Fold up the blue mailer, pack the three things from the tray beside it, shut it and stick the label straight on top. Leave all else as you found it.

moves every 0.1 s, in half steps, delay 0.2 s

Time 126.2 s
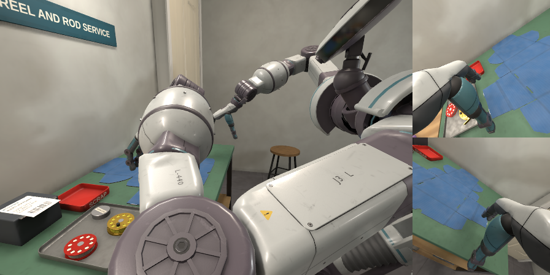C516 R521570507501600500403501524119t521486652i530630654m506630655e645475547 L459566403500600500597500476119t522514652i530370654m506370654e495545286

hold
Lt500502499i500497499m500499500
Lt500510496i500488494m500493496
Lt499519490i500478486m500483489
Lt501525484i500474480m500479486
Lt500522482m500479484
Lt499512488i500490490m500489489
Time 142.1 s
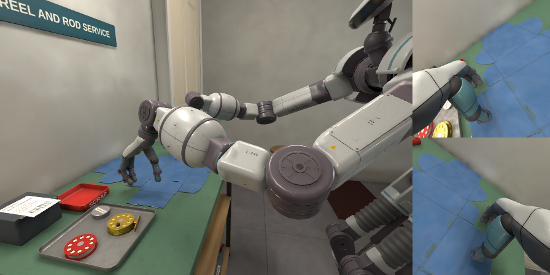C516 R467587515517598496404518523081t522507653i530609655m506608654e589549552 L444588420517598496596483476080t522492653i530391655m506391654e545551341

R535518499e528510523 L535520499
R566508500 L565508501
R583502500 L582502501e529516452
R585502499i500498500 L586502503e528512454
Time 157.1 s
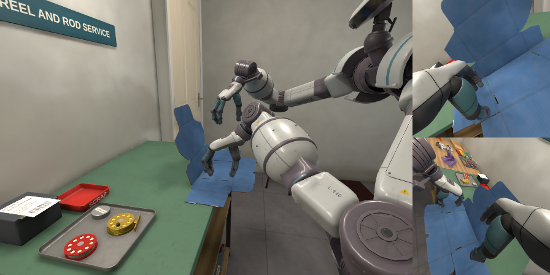C516 R528548490503600500415502447088t522504654i530612655m506612655e620537583 L517585435495600501596506474053t522478653i530405654m506405654e568568320

R491556520508466506500 L551492562504506516500e498530547
R488556514506464506500 L551494562505506517500e499530548
R484554512503464506500 L550494560505506517500m500499500e501530550
R480552508501464507500 L550494557505504517500e502530548
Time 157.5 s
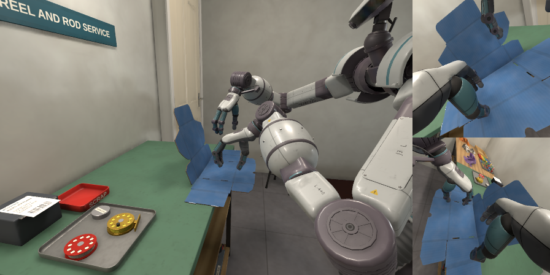C516 R527560495497600506432503426088t522504654i530612655m506612655e624540583 L527583449484599505594517471056t522480654i530404655m506405654e567575331

R477550505498464507500 L552498545507504519500e511526537
R479552504498464507500 L553506529507504521500e521528516
R480552505498466507500 L556512509508502523500e531526495
R479554507500470506500 L558514497509500524500e540524481
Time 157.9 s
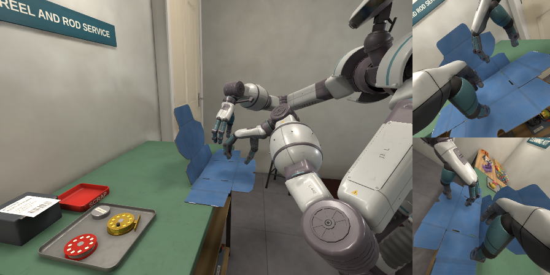C516 R522571497491599504455500411088t522504654i530612655m506612655e624545581 L538582460470595510590531469056t522480654i530404655m506404654e569581339

R477568505500480506500 L557516492509500524500e544524474
R479580504500490503500 L554520492508500526500e544524474
R487570504 L547528491508500526500e546520470
R496548501 L534536492509500524500e544516465
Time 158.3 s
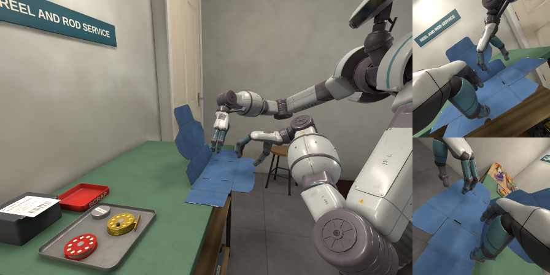C516 R517585498486599501473497404088t522504654i530612655m506612655e623551578 L549585460453587516582550472056t522480654i530404655m506404654e578587335

R500536500 L517548495508500523500e539510465
R500538500 L503554497507500521500e530506471
R499540504 L494538500504500513500
Rt502502500
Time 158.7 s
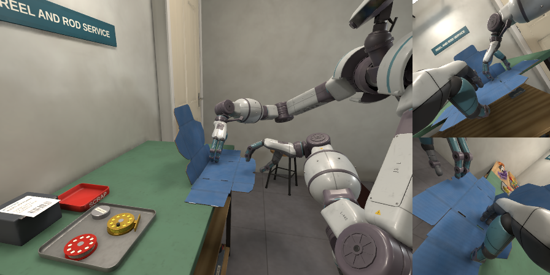C516 R516592498485599502474498404089t520502653i530611655m506612655e623553577 L555592459438575521571566475056t522480654i530404655m506404654e586589328

Ri501502500 L493504504
Rt503502500
Rt503503501
hold
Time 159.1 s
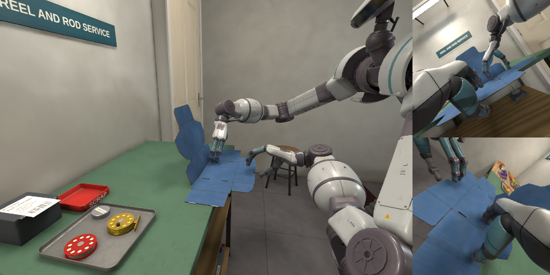C516 R516592498485599502474498404090t520502653i529612654m506612655e623553577 L555595459435573523569569476056t522480654i530404655m506404654e587589327

Rt504503501 L491502503
L489502503
Ri501501501
Rt505503501
hold
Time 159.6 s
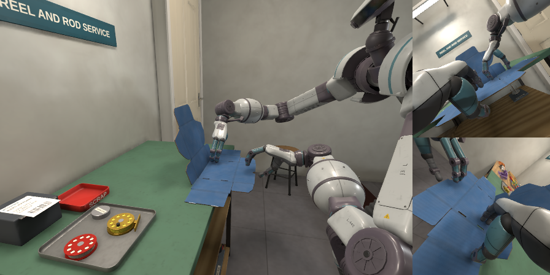C516 R516592498485599502474498404089t520503653i529612654m506612655e623553577 L554595459435573523569569476056t522480654i530404655m506404654e587589327

Ri501501500
Rt505504501 L486502505500500500500
L463498514501500504500
Ri502501500 L453486518503500506500
